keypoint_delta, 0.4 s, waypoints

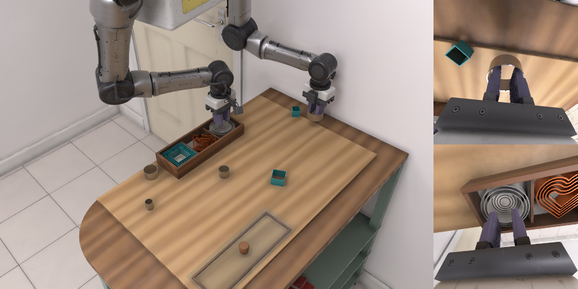R -11 842 1090, 0 100 0, -72 1 -69, 22. L 322 849 1132, 0 100 0, 69 0 -72, 18. Base. Camera 928, -2 66 75, 100 3 0

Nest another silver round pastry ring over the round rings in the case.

R449484457524499523474499476 L436474492499501491503501507
